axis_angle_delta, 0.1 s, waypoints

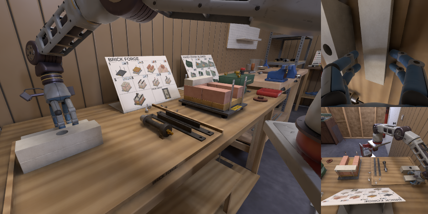R 950 -43 865, -32 17 -93, 82 -44 -36, 71, tips 18 -44 147, 18 43 147, -18 45 146, -18 -43 147. Base. Camera 501 288 1096, 30 -89 -34, -95 -32 -1

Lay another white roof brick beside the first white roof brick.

position: 0.4 -0.1 0.2; rotation: -0.58 -0.81 0.00 2.2; thumb: 0.0 0.0 0.0; index: 0.0 0.1 0.0; middle: 0.0 0.0 0.0; ring: 0.0 0.0 0.0
base: 0.0 0.0 0.0
